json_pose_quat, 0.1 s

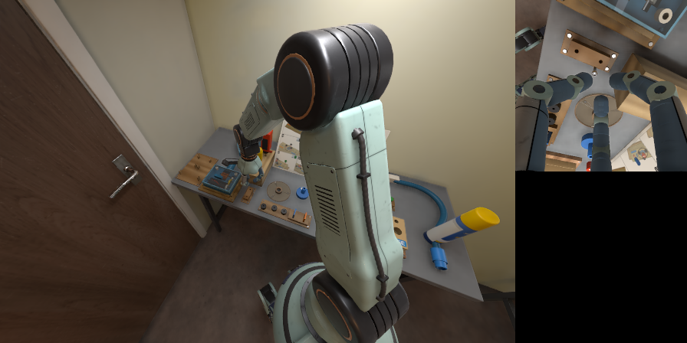R 440 10 95, 1 0 -100, 59 -81 1, 22, tips 0 -19 147, 16 10 146, -17 10 147. Base. Camera 39 176 690, 56 -28 -78, -45 -89 0
{"arm": {"position": [0.440, 0.010, 0.095], "rotation": [0.002, 0.951, 0.308, 0.006], "gripper": 0.022, "thumb": [0.000, -0.019, 0.147], "index": [0.016, 0.010, 0.146], "middle": [-0.017, 0.010, 0.147]}, "base": [0.000, 0.000, 0.000]}

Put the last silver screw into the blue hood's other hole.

{"arm": {"position": [0.426, 0.001, 0.070], "rotation": [-0.001, 0.949, 0.315, 0.003], "index": [0.016, 0.009, 0.146]}}
